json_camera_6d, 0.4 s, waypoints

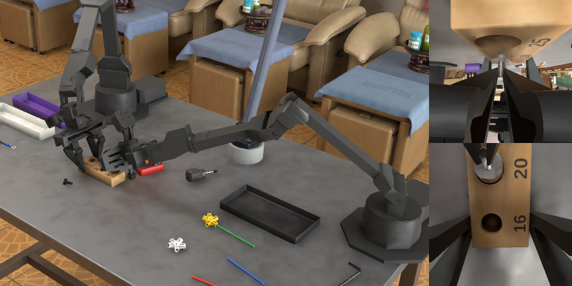R -329 55 1665, 16 93 33, -58 36 -73, 48. L -281 40 1628, -69 9 72, -68 26 -69, 5. Camera 869, 4 -88 -47
{"right": {"position": [-0.329, 0.055, 1.665], "rotation": [0.795, 0.071, -0.602, -0.583, 0.359, -0.729], "gripper": 0.048}, "left": {"position": [-0.281, 0.040, 1.628], "rotation": [0.249, 0.960, 0.124, -0.678, 0.264, -0.686], "gripper": 0.005}}

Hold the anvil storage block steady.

{"right": {"position": [-0.327, 0.055, 1.665], "rotation": [0.797, 0.068, -0.601, -0.581, 0.360, -0.730], "gripper": 0.044}, "left": {"position": [-0.281, 0.044, 1.630], "rotation": [0.297, 0.946, 0.128, -0.680, 0.303, -0.667], "gripper": 0.000}}
